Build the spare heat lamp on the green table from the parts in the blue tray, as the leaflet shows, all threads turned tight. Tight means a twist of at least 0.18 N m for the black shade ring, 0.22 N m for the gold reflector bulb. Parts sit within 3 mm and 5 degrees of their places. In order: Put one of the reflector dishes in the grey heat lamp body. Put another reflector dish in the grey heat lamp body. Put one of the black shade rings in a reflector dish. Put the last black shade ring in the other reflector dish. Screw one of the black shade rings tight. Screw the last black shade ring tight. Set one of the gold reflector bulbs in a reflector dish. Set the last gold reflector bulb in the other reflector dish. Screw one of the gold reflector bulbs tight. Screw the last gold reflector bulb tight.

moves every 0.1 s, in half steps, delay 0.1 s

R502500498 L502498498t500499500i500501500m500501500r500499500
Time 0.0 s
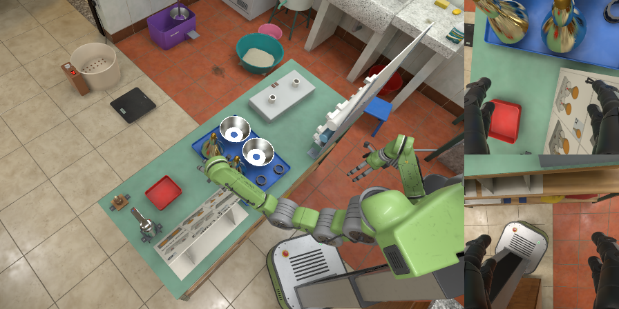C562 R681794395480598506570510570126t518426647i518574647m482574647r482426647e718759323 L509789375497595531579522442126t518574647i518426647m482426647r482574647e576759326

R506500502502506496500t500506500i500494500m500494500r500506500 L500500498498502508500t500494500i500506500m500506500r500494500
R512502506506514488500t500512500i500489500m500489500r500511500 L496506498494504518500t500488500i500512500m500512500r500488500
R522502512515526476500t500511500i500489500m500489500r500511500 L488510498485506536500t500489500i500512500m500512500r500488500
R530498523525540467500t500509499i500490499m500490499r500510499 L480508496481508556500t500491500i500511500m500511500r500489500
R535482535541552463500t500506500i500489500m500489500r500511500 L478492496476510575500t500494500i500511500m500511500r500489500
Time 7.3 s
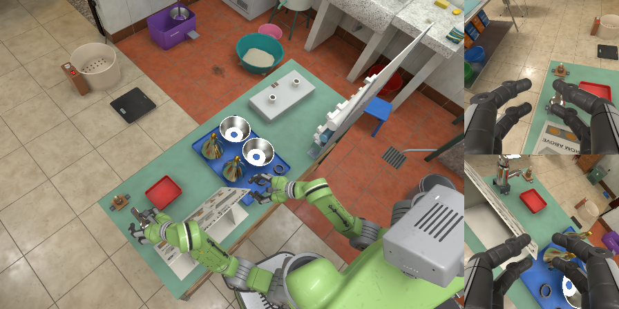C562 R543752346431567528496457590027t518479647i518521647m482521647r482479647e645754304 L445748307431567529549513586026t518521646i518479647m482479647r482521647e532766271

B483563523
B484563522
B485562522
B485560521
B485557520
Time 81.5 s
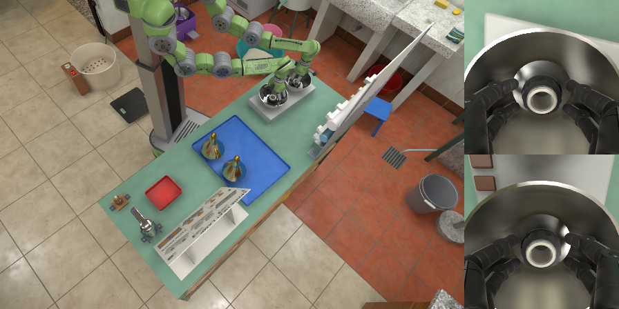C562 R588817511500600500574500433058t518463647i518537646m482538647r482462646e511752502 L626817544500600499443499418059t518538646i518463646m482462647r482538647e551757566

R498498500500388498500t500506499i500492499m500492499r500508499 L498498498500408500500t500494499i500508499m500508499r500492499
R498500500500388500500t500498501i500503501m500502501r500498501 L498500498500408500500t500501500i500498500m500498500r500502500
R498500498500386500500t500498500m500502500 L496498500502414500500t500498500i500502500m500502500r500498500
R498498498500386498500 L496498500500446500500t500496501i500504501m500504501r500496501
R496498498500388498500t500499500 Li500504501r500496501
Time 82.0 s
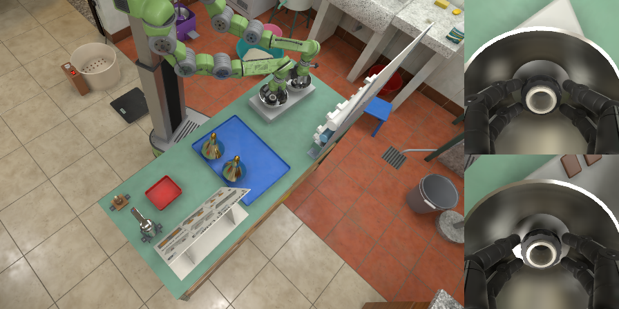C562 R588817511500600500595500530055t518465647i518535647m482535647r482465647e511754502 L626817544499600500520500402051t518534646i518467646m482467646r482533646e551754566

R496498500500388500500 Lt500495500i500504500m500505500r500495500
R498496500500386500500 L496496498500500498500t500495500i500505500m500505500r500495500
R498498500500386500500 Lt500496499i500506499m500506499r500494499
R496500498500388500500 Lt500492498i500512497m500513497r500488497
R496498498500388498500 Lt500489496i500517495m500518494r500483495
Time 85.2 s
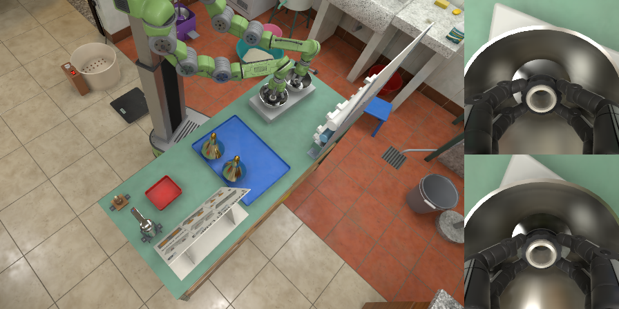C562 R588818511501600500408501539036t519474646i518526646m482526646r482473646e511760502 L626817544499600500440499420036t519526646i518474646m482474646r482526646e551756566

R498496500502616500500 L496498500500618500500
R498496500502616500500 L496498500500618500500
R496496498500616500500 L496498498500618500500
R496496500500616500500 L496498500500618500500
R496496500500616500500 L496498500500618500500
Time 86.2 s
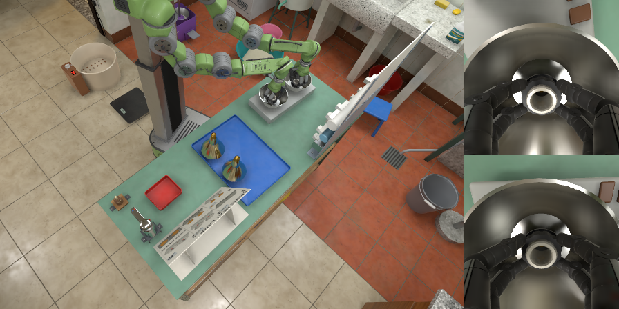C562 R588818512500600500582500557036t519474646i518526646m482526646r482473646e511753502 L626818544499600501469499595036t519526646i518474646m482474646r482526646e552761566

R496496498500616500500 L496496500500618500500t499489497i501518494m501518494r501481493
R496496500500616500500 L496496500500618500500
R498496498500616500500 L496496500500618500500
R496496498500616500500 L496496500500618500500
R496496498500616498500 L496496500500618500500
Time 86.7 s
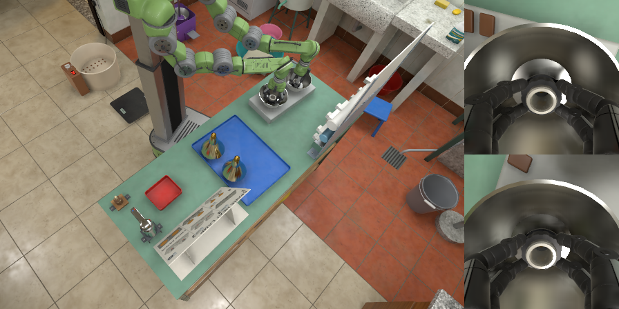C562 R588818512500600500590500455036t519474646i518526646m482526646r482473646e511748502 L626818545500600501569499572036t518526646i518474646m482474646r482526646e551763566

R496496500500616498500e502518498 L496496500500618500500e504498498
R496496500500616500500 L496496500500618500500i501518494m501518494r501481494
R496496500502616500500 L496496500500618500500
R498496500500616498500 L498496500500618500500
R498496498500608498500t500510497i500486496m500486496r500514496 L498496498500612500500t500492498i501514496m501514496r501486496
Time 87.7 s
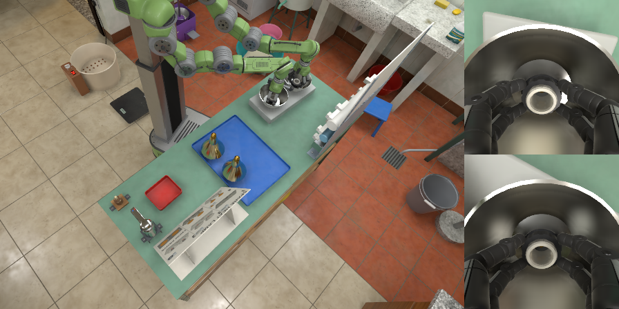C562 R588818512500600500463500407041t519472646i518528646m482528646r482471646e512744502 L626818545500600500576500435040t519528646i518472646m482472646r482528646e552765566

R496498500500408500500t500495500i500505500m500505500r500495500 L496496500500408500500t500505500i500495500m500495500r500505500
R496498500500388500500t500494500i500505500m500506500 L496498500500388498500t500505500i500493500m500495500r500507500
R496498498500384500500 L494500500500384500500i500495500r500505500
R496500498500382500500m500502500 L496498498500384500500
R496498498500382500500 L496498500500382500500
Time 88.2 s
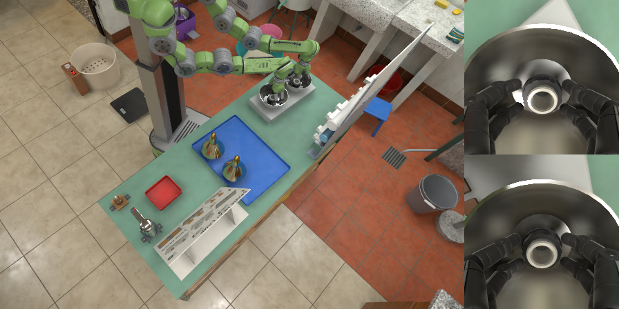C562 R588818512500600500548500412052t519466646i518533646m482534646r482467646e511747502 L626818545500600500599500517052t519534646i518466646m482467646r482534646e551763566

R496498500500384500500 L496498500502384500500
R496498500500382498500 L496496500500384500500
R496500500500382500500 L496496498500384500500m500499500
R496498498500384500500 L496498500500382500500
R498496498500384500500 L498498498500382498500
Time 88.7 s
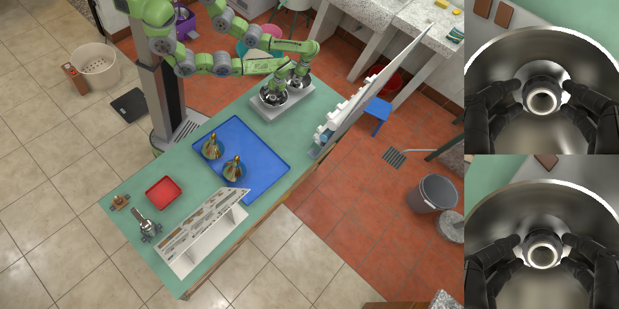C562 R588818512500600500600500502053t519465646i518534646m482534646r482466646e511751502 L625818545500600501532499595052t519534646i518465646m482466646r482535646e551760566

R496498498500382500500 L498498498500384498500
R496498500500382500500 L496496498500384500500
R496500500500384500500 L496496500500384500500
R496500500500384500500 L498498500500384500500
R498498498500382500500 L498498500500384500500
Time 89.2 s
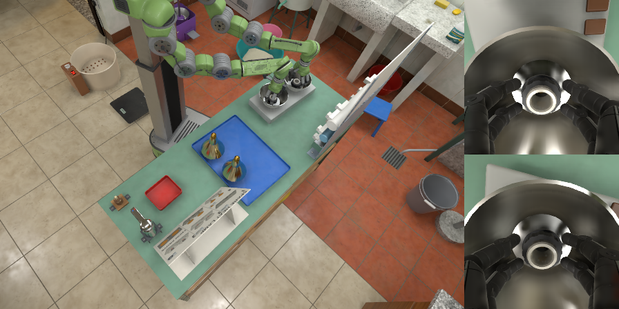C562 R588818512500600500546500589053t519465646i518534646m482534646r482466646e511755502 L626818544500600501432499573052t519534646i518465646m482466646r482535646e551756566

R498496498500382500500 L498496500500384498500
R498498498500382500500 L496496500500382498500
R496498500500384500500 L496498500500382498500
R496498500500384498500 L496498500500384500500
R496498500500382498500 L496498500500384500500
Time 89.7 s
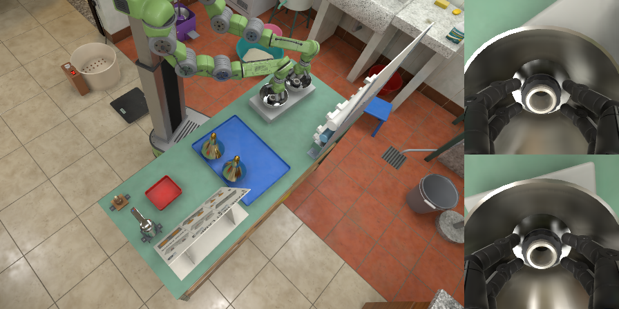C562 R588818512500600500443500582053t519465646i518534646m482534646r482466646e511757502 L626818545500600500403500475052t519534646i518465646m482466646r482535646e551751566

R496498500500382500500 L498496498500384498500
R496498500498384500500 L496498500502384500500
R498498498500392500500t499502500i500497500m500498500r500502500 L496498500500392500500t500498501i500502501m500502501r500498501
R498498498500432500500t499508500i500495500m500495500r500505500 L496496500500432498500t500496501i500504501m500505501r500492501
Rt500504500 L496496500t500496500i500505500m500505500r500495500
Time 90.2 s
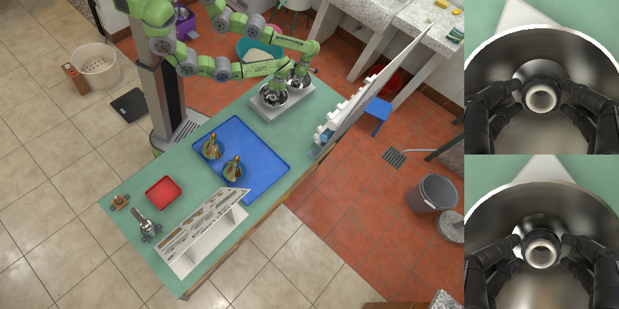C562 R588818512500600500400500495051t519466646i518533646m482533646r482467646e511760502 L626818545500600500470500405051t519533647i518466647m482466647r482534647e552746566

Rt500504500i500495500m500496500r500505500 Lt500495500i500505500m500506500r500495500
Rt500504500i500495500m500496500r500505500 Lt500495500i500505500m500506500r500496500
Rm500496500r500501500 Lt500498500i500502500m500501500r500499500
Ri500494499m500494499r500506499 Lt500495499i500508498m500507498r500492498
Rt500508497i500486496m500487496r500514496 Lt500491497i500515496m500514496r500486496
Rt500513496i500480494m500480494r500521494 Lt500488496i500518494m500518494r500483494
Ri500481494m500482495 Lt500491497i500514496m500513496r500488496
R494498498 L496498498i500513497m500512497r500488497
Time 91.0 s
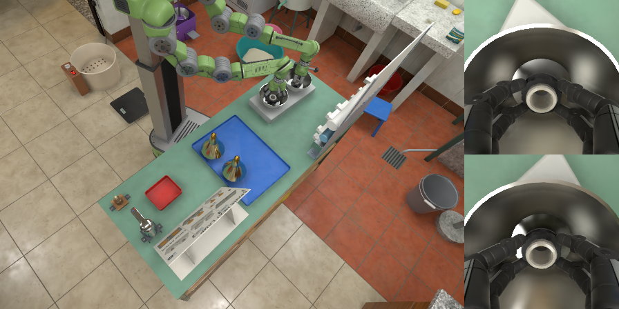C562 R588818512500600500400500491037t519473646i518526646m482526646r482473646e511760502 L626818545500600500474500404038t519527646i518473646m482475646r482525646e551745566

hold
hold
hold
R496498498500548500500 L498498500500546500500
R496498498500596500500 L498498500500594500500
R496498500500616500500 L498498500500612500500i500514496m500513496
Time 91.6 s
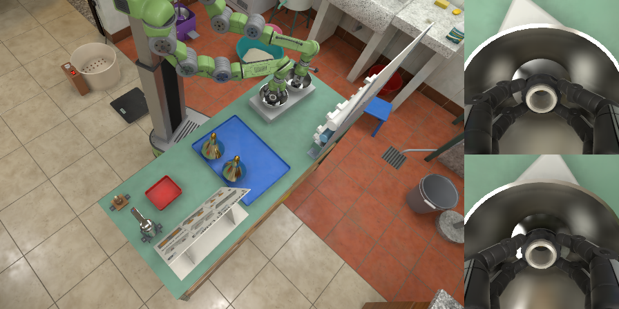C562 R588818512500600500400500504036t519473646i518526646m482526646r482473646e511760502 L626818545500600500462500408038t519527646i518473646m482474646r482525646e551746566

R496498500500618500500 L498498500500614500500t499489497i500516495m500515495r500485495
R496498500500618500500 L498498500500616500500t499488497i500518495m500517495r500483495
R496498500500616500500 L498498500500614500500t499487496i500518494r500482494
R496498498500618500500 L498498500500614500500
R496498498500618500500 L498498500500614500500t500487496
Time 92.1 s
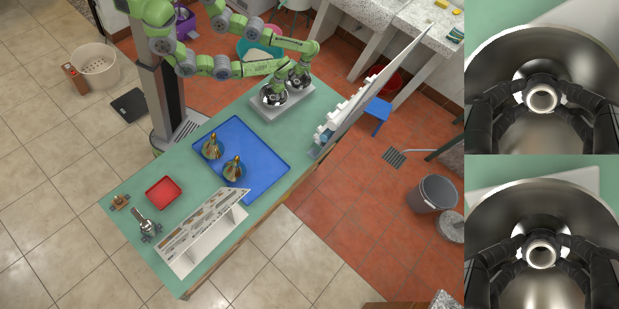C562 R588818512500600500456500590036t519473646i518526646m482526646r482473646e511756502 L626818545500600500401500487037t519527646i518473646m482475646r482525646e551750566

R496498498500616500500 L498498500500616500500
R496498498500618500500 L498498500500616500500
R496498498500618500500 L498498498500614500500
R496498498500618498500 L498498498500614500500
R496498498500618498500 L498498498500614500500
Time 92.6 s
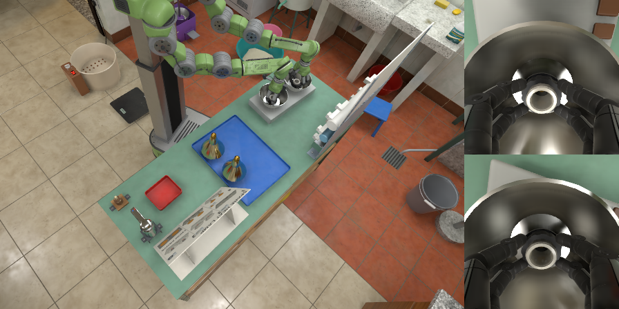C562 R588818512500600500559500581036t519474646i518526646m482526646r482473646e511752502 L626818544500600500440500580037t519527646i518473646m482475646r482525646e551753566

R496498500502616500500 L498498498500614500500
R496498498502616500500 L496498498500616500500
R496498498500618500500 L496498498500616500500
R496498498500618500500 L496498498500614500500
R496498498500618500500 L496498498500614500500
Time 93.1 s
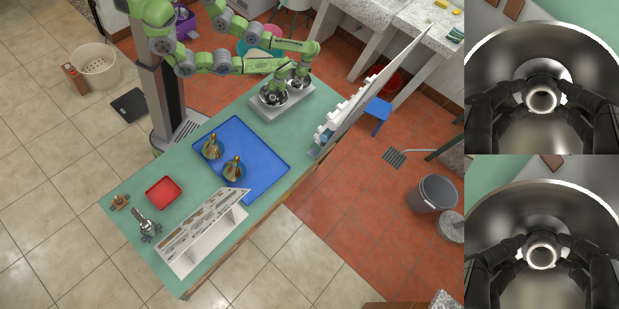C562 R588818512500600500599500486036t519474646i518526646m482526646r482473646e511747502 L626818544500600500540500592037t519526646i518473646m482475646r482525646e552756566

R496498498500618500500 L496498500500616500500
R496498498500618500500 L496498500500614500500
R496498498500618498500e508486500 L496498500500614500500e504534498
R496498498500618498500 L494498500500616500500
R496498498500618500500 L494498500500616500500
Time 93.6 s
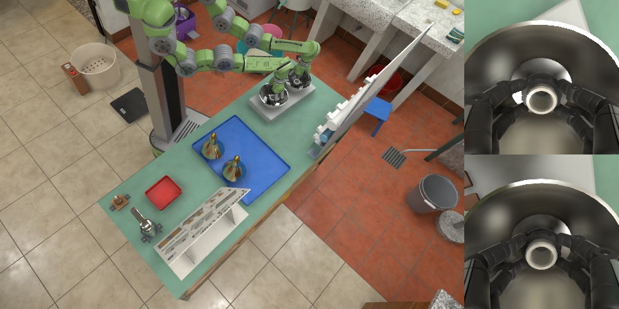C562 R588818511500600500534500406036t519474646i518526646m482526646r482473646e512741502 L626818544499600500599501511037t519526646i518473646m482475646r482525646e552761565

R496498498502610500500t500509498i500486496m500487497r500514496 L496498500500606500500t499491497i500514496m500513496r500487496
R496498498500570498500t500503499i500495499m500496499r500505499 L496498500500568500500t500497499i500505499m500505499r500495499
R496498500500528498500t500499500i500501500m500501500r500499500 L496498500500526500500t500501500i500499500m500499500r500501500
R496498500t500499500 Lt500501500i500499500m500499500r500501500
R496498500500490500500t500499500i500502500m500502500r500499500 L496498500500492500500t500501500i500498500m500498500r500501500
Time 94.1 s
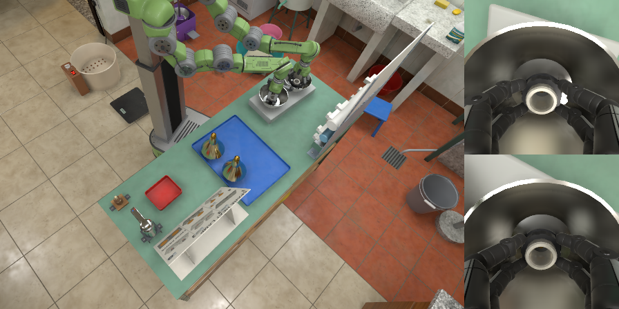C562 R588818511501600500461500408039t519472646i518527646m482527646r482472646e512742502 L626818544499600500581501441040t519528646i518472646m482474646r482526646e552764565

R496498500500450500500t500498500i500502500m500502500r500498500 L496498500500450498500t500502500i500498500m500498500r500502500
R496498500500408500500t500495500i500506500m500506500r500495500 L498498500500408498500t500505500i500495500m500493500r500506500
R496498500500388500500t500494500i500507500m500506500r500495500 L498498500500386500500t500506500i500495500r500507500
R498498498500382500500t500496500i500505500m500504500 L498498500500382500500t500504500r500506500e506494500
R498500500500382500500i500502500 L498498500500382500500
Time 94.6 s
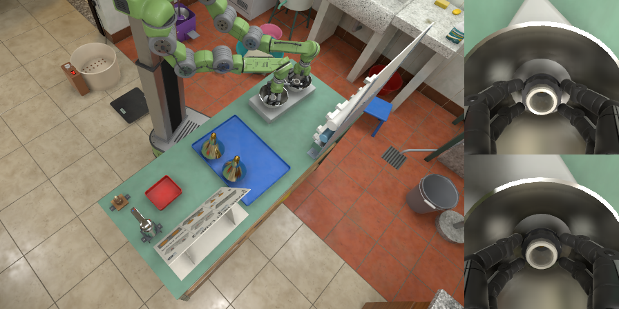C562 R588818511500600500515500401050t519467646i518532646m482532646r482467646e511744502 L626818544499600500600501493049t519533646i518467646m482468646r482532646e552763566

R496498500500382500500 L498498500500384500500r500501501
R496498500500382500500 L498496500500382500500t499500501
R496498498500384498500 L496498500500382500500
R496500498500384500500 L496498500500382500500
R496500500500384500500 L496498500500384500500
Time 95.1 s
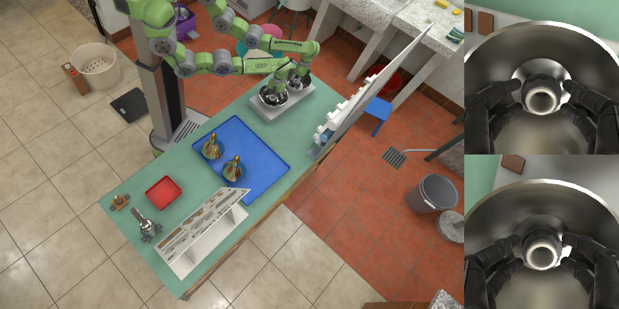C562 R588818512500600500595500467053t519466646i518534646m482534646r482466646e511749502 L626818544500600500553500585053t518535647i518466646m482466646r482535647e552761566

R498498500500382500500 L498498500500384500500
R496498500500382500500 L498498500500382500500
R498498500500384500500 L496498500500382500500
R496498498500384500500 L496498500500382500500
R496498498500384500500 L496498500500384500500
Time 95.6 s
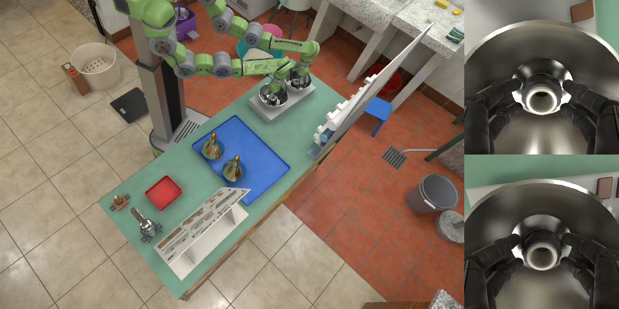C562 R588818512500600500573500568053t519466646i518534646m482534646r482466646e511752502 L626819544500600500449500586053t518534647i518466646m482466646r482535647e551757566

R496498498500382498500 L496496500500384500500
R498498500500382498500 L496498500500384500500
R496500500498384500500 L496498500500382500500
R496498500498384500500 L496498498500382500500
R496498498500382500500 L496498498500382500500
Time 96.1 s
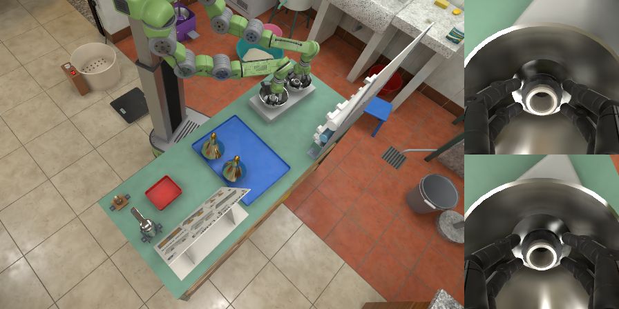C562 R588819512500600500475500597053t519465646i518534646m482534646r482466646e510756502 L626819544500600500400500497053t518534647i518466646m482466646r482535647e551753566

R498498498500382500500 L496498498500384500500
R498498500500384500500 L496496500500384500500
R496498500500384500500 L498496500500382500500
R496498500500392500500t500502500i500497500m500498500r500503500 L498498500500390500500t500497500i500502501m500502501r500497500
R498498498500430498500t500505500i500495500m500495500r500505500 L496498500502432500500t500494500i500504501m500505501r500495500
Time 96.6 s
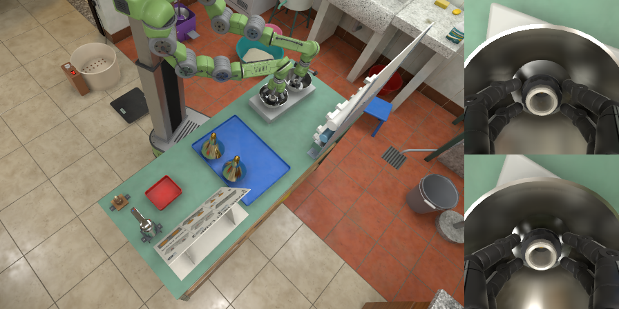C562 R588819512500600500403500524053t519465646i518534646m482534646r482466646e511759502 L626819544500600500456499410053t518534647i518466646m482466646r482535647e552747566

Li500505500m500505500r500495500
R496500498500498500500t500504500i500495500m500496500r500505500 Lt500494500i500505500m500506500r500494500
Rt500504500i500495500m500496500r500505500 Li500505500m500505500r500494500
R496498500t500504500i500495500m500496500 Lt500498499i500501499m500502499r500498499
Ri500496499m500495499r500505499 Lt500494498i500508498m500508498r500492498
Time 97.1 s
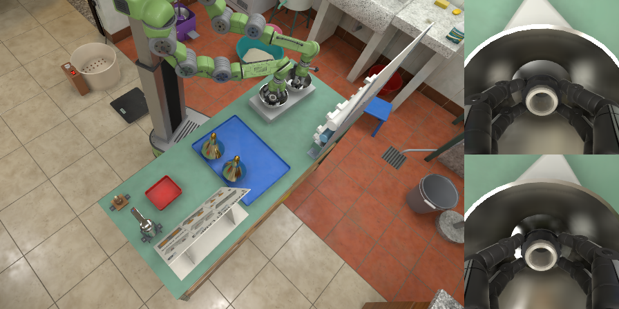C562 R588819511500600500400500494040t519472646i518528647m482529646r482471647e511760502 L626819544499600500484500401040t518528647i518472647m482472647r482528647e552745565

R496498500500508500500t500507498i500489497m500488497r500513497 L496498500500508498500t500490497i500513497m500513496r500487496
R496498500500548500500t500511497i500484495m500483495r500518495 L498496500500548498500t500490497i500513497m500513496r500487496
R496498500500592500500t500508498i500488497m500488497r500514496 L496496500500590500500
R496498500500614500500t499508498i500488497m500487497r500515496 L496496500500612500500t500490497m500513496r500486496
R496498500500616500500t499509497i500486496m500486496r500516495 L496496500500616500500t500488497i500515496m500515496r500484496
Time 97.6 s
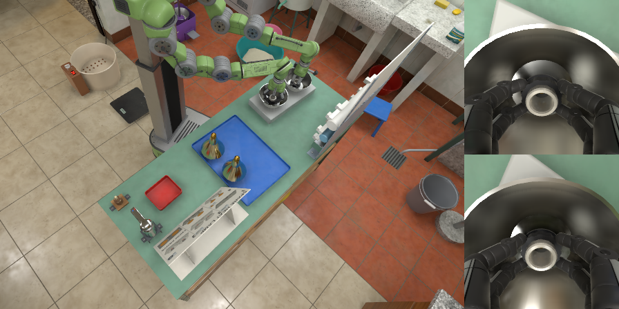C562 R588819511500600500407500537036t519474646i518526646m482526646r482473646e511759502 L626819544500600500444500417037t518527646i518473646m482474646r482526646e552747566

R496498500500618500500t499511497i500484495m500483495r500518495 L496496500500618498500t500487496i500517495m500517495r500482495
R496498500500618500500i500483495m500482495r500519494 L496496500500618498500m500518494r500481494
R496498500500618500500 L496496500500616500500t500487496i500518494
R498498500500618500500t500511496 L498496500502616500500m500519494
R498498500500618500500 L498496500502618498500
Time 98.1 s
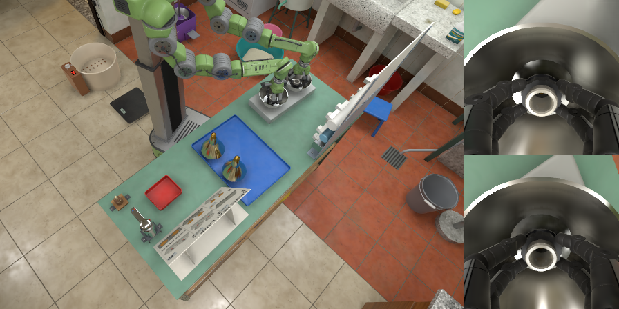C562 R588819512500600500489500599036t518474646i518525646m482526646r482473646e511755502 L626819544501600500400501510037t519526646i518473646m482474646r482526646e551751566

R496498500500618500500e504488500 L496496500500618498500
R496498500500616500500 L496496500500616500500
R496498500500618500500 L496496500502616500500
R498496500500618500500 L498496500502618500500
R498498500500618500500 L498496500500618500500
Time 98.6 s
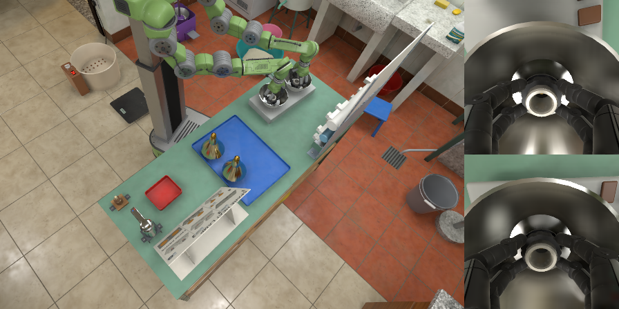C562 R588819512500600500583500556036t519474646i518525646m482526646r482473646e511751502 L626819544501600500462501592037t519526646i518473646m482474646r482526646e550756566

R498498498500616500500 L498496500500616498500
R496496498500616500500 L496496500500616498500
R496498498500618500500 L496496500502618498500
R496498498500618500500 L496496498502618498500
R496498498500618500500 L496496500502616500500
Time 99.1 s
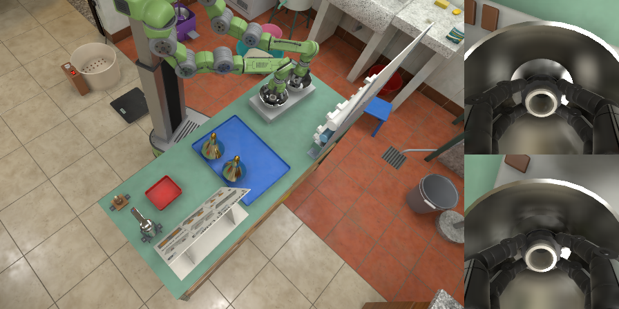C562 R588819512500600500588500453036t519474646i518525646m482526646r482473646e512745502 L626819544501600499563500577037t519526646i518473646m482474646r482526646e551759566

R496498498500618500500e506488500 L498496500500616500500e510528498
R496498498500618500500 L498496500500616498500
R496498498500618500500 L496496500500616498500
R496498498500616498500 L496496498500618498500
R496498498500608498500t500508498i500487496m500487496r500515496 L496496498500610498500t499491497i501514496m501514496r501486496
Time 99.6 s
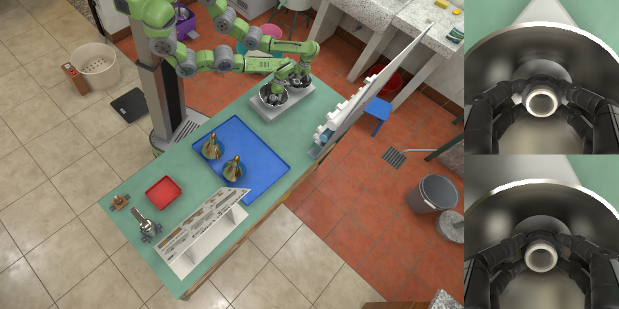C562 R588819512500600500500500400036t519474646i518525646m482526646r482473646e512742502 L626819544499600499598500481037t519526646i518473646m482474646r482526646e552764566

R496496498500570500500t500503499i500496499m500495499r500505499 L496496500500570498500t500497499i500505499m500505499r500495499
R496496498500528500500t500499500i500501500m500501500r500499500 L496496500500528498500t500501500i500499500m500499500r500501500
Rt500499500i500501500m500501500r500499500 L496496500500504500500t500501500i500498500m500498500r500501500
R496498500500492500500t500499500i500502500m500502500r500499500 L496496498500490500500t500501500i500498500m500498500r500502500
R496498500500450500500t500498500i500502500m500502500r500498500 L496498500500450500500t500502500i500498500m500498500r500502500
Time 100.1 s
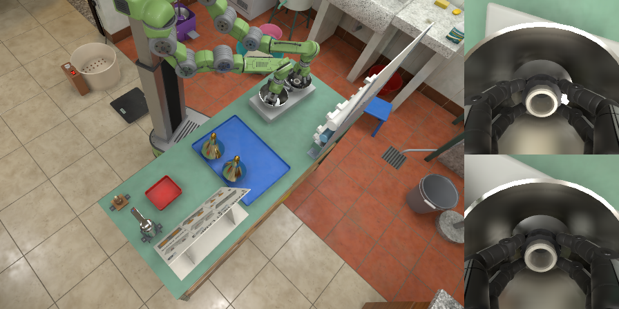C562 R588819511500600500460500409040t519471646i518527646m482528646r482471646e512742502 L626819544499600499582500443041t519528646i518472646m482472646r482528646e552765566

R496498500500408500500t500495500i500507500m500506500r500495500 L496498500500408500500t500505500i500494500m500495500r500506500
R496498500500388500500t499494500m500506500e502506500 L496498500500386500500t500506500i500493500m500495500e502498500
R496498500500382500500 L496498500500382500500i500496500
R498498500500382500500t500499500 L496498500500382500500
R496500500500382500500 L498498500500382500500
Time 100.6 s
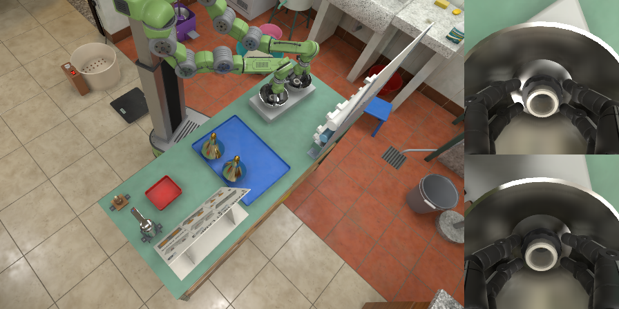C562 R588819512500600500544500410052t518465646i518534646m482534646r482466646e512744502 L626819544500600499596500527053t519534646i518465646m482467646r482534646e551764566

R496498500500382500500 L498498498500382500500m500499500
R496498500502384500500 L496498500500382500500
R496498500500384500500 L496496500500382500500
R496500498500382500500 L496498500498382502500
R496498500500382500500 L496498498498382500500
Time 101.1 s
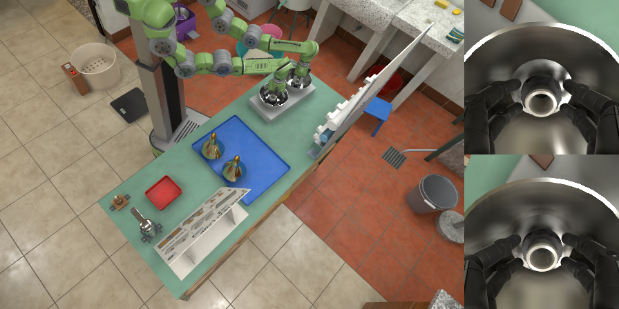C562 R588819512500600500600500497052t519466646i518534646m482534646r482466646e511749502 L626819544501600500521500598053t519535646i518465646m482466646r482534646e551761566

R496498500500384500500 L496498500500382500500
R496498498500384500500 L496498500500382500500
R496498498500384500500 L496498498498384502500
R496498498500382500500 L496498498498384500500
R496500500500382500500 L498496500500384500500
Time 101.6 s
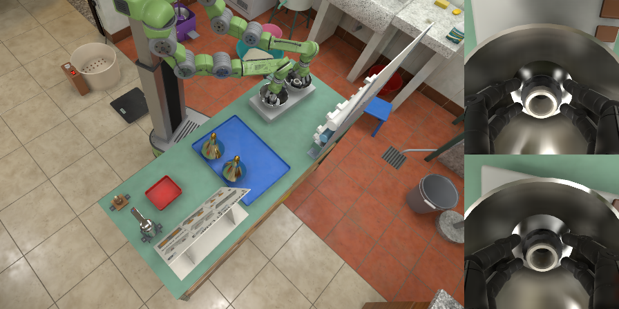C562 R588819512500600500550500586052t519466646i518534646m482534646r482466646e511753502 L626819544501600499424501565053t519535646i518465646m482466646r482534646e551757566

R498498498500384500500 L496498500500382500500
R498498500500384500500 L498496500500382500500
R498498500500384500500 L496498500498382500500
R496498500500382500500 L498496498498382500500
R496498498500382500500 L496498500500384500500
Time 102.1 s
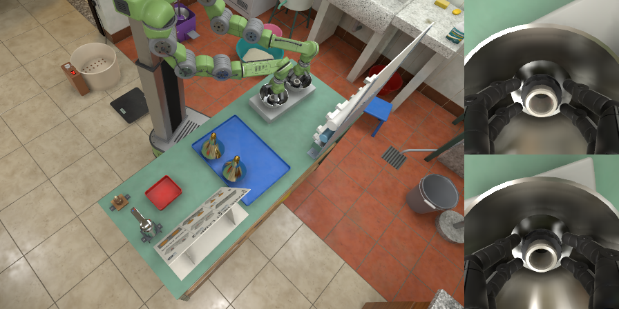C562 R588819512500600500448500585052t519466646i518534646m482534646r482466646e511756502 L626819544501600500407500463053t519535646i518465646m482466646r482534646e551752566

R496498498500384500500 L498496500500384500500
R498498500500384498500 L496498500500382500500
R496498500500390498500t500502500i500498500m500498500r500503500 L496496500500390500500t499498500i500502500m500502500r500497500
R496498500500432500500t500504500i500496500m500496500r500505500 L496496498500432500500t499492500i500504500m500505500r500495500
Rm500496500 Lt500495500i500504500
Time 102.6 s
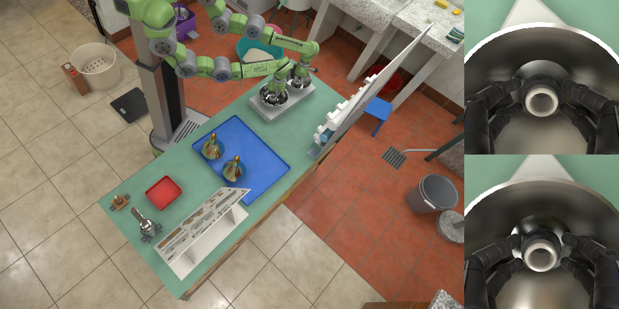C562 R588819512500600500400500500050t519467646i518533646m482534646r482467646e511760502 L626819544500600500483500401052t518534646i518466646m482467646r482533646e552746566

Rt500504500i500496500m500496500r500505500e506528500 Lt500495500i500504500m500505500r500495500e498536502
Rt500504500i500496500m500496500r500505500 L498498500t500496500i500504500m500505500r500495500
Ri500496500m500496500 L498500500500500500500i500504500
R496498498500500500500t500499500i500496500m500496500r500499500 L496498500t500501500i500504500m500499500r500499500
Rt500504499i500494499m500494499r500507498e504506498 Lt500497499m500504499r500496499e498528502
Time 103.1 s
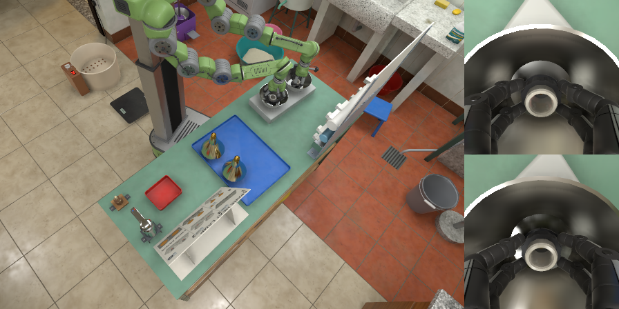C562 R588819512500600500400500497041t519472646i518528646m482528646r482472647e511764502 L626819544500600500487500401040t518527647i518471646m482472647r482527647e552747566

Rt500510498i500487497m500487497r500516496 Lt500491498i500510498m500512497r500488497e498528502
Rt500515496i500482494m500483494r500522493 Lt500486496i500518495m500520494r500481494
Li500516495m500517495
R496498498500508500500m500483495 L496498500500508500500t500491497i500512496m500514496r500487496
R496498498500546500500t499511497 L496498500500548498500i500512497m500513497
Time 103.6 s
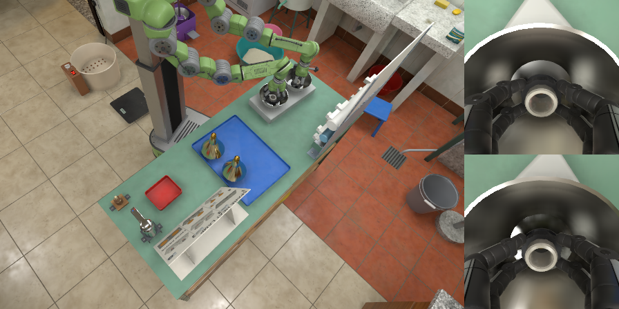C562 R588819512500600500400500497036t519474646i518526646m482526646r482474646e511765502 L626819544500600500486500401037t519526646i518473646m482473646r482525646e551750566

R496498498500590500500 L496498500500592498500e502518502
R496498498500612500500 L496498500500614500500t500490497i500513496m500514496r500486496
R498498498500614500500 L498498500500618500500t500489497i500516496m500517496r500484496
R498498498500614500500 L498498500500618500500t500487497i500518495m500519495r500482495
R498498498500616500500 L496498500500618500500t499487496m500520494r500481494
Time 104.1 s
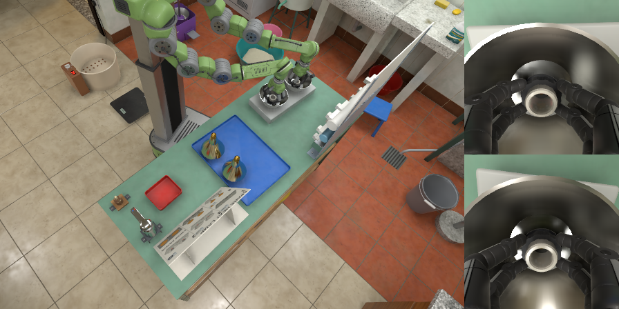C562 R588819512500600500432500573036t518474646i518526646m482526646r482474646e511763502 L626819544500600499415500447037t519526646i518473646m482474646r482526646e551753566

R498498498500616500500 L496498500500618500500m500519494
R496498498500616500500 L496498500500618498500t499488496i500517495m500518494r500482494
R496498498500616500500 L496498500500618498500i500516495m500517495r500483495
R496498498500616500500 L496498500502618500500
R496498498500616500500 L498498500502618500500t500489497m500517495r500484495
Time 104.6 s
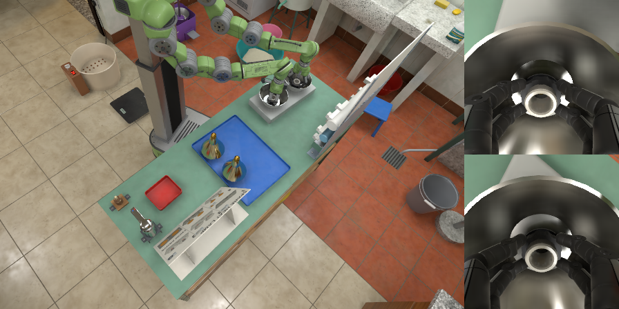C562 R588819512500600500532500595036t518474646i518526646m482526646r482474646e511760502 L626819544500600500414500551036t519525646i518473646m482473646r482525646e551757566

R496498498500614498500 L496498500500618500500
R496498496500614500500 L496498500500618500500
R496498498500616500500 L498498500500618500500
R496498498500616500500 L498498500500618500500i500515496r500485496
R496498498500614500500 L498498500500618498500
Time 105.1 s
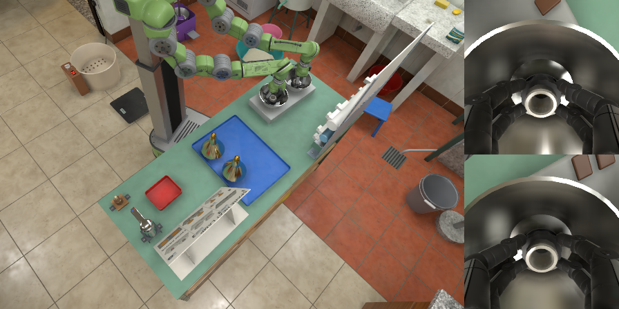C562 R588820511500600500598500518036t518474646i518526646m482526646r482474646e511756502 L626820544500600500505500600037t519525646i518473646m482473646r482525646e551759566

R496498498500614500500 L496498500500618498500
R496498498500616500500 L496498500502618500500
R496498498500616500500 L498498500502618500500t499490497m500516496
R496498498500616500500 L496498500500618498500
R494498500500616500500 L496498500500618498500
